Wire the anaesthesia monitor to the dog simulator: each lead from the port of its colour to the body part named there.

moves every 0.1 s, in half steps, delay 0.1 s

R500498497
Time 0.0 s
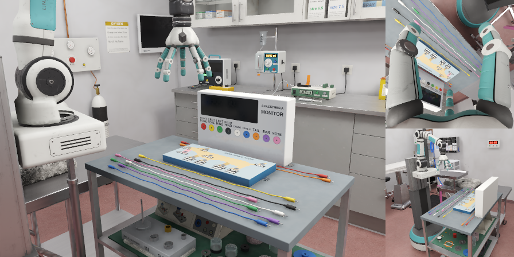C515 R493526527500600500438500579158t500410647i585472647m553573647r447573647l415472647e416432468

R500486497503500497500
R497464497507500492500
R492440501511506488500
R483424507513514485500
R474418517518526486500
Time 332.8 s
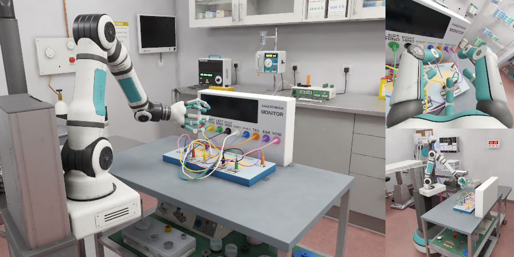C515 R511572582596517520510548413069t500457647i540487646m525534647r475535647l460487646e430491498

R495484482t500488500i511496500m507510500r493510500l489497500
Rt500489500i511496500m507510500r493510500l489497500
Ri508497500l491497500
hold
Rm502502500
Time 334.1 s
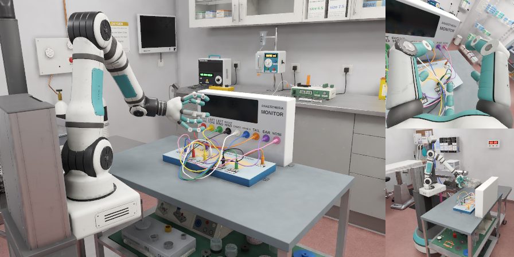C515 R509570579597518515505548412104t500440647i557481646m535549647r465548647l443482646e429491496

hold
hold
hold
hold
hold
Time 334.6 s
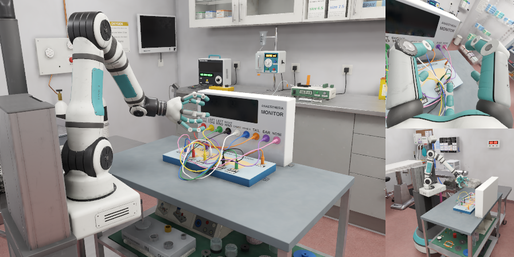C515 R509570579597518515505548412104t500440647i557481646m535549647r465548647l443482646e429491496

done
